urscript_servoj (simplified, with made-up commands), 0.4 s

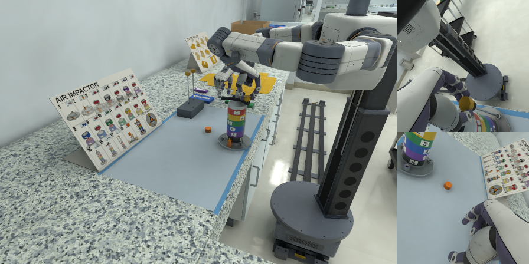R joints 76 48 -88 107 70 -48 15, 540 -109 113, 0 0 -100, 66 75 0, 37, tips 15 11 125, 15 82 125, 6 44 74, -10 40 66, -21 39 60. L joints 93 44 -90 87 126 -110 -115, 470 227 233, 0 -1 -100, 96 27 -1, 21, tips 15 -29 124, 24 -65 125, 6 -65 125, -10 -43 56, -22 -42 51. Torso joints 699. Base. Camera 594 1094 567, 6 -87 -49, -100 -6 0
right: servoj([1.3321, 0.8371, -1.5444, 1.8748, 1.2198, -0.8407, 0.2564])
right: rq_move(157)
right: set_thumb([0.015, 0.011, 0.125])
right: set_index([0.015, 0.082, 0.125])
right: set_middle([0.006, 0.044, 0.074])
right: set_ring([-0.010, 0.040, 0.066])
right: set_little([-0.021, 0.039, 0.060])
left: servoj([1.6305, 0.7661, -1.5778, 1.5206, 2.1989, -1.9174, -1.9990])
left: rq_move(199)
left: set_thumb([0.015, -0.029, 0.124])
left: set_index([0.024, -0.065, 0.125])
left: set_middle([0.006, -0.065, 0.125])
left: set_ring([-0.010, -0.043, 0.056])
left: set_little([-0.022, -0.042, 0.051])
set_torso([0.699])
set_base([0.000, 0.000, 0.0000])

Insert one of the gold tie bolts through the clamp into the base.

right: servoj([1.3283, 0.8345, -1.5465, 1.8743, 1.2121, -0.8386, 0.2608])
right: set_ring([-0.010, 0.040, 0.065])
right: set_little([-0.022, 0.039, 0.059])
left: servoj([1.6314, 0.8763, -1.5587, 1.5784, 2.2482, -1.7251, -1.6779])
left: rq_move(174)
left: set_thumb([0.015, -0.024, 0.124])
left: set_index([0.024, -0.069, 0.125])
left: set_middle([0.006, -0.069, 0.125])
left: set_ring([-0.010, -0.042, 0.056])
left: set_little([-0.021, -0.041, 0.051])
set_torso([0.702])
set_base([0.000, 0.000, -0.0003])
